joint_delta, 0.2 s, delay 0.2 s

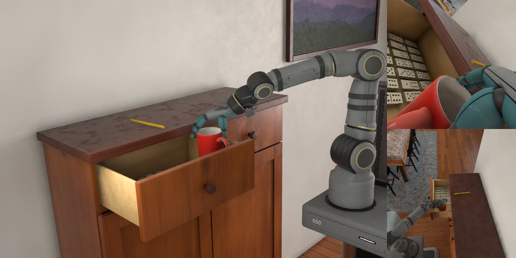R joints 23 -15 -15 118 -30 28 33, 372 -293 1139, 16 -20 -97, 59 -76 26, 79, tips 12 -7 104, 18 90 104, 3 81 106. Torso joints 551. Camera 1201 556 1520, -64 -71 -28, -73 68 -5

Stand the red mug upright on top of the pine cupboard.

R511502508512495487507485t501534501i499476504m500490500 T529
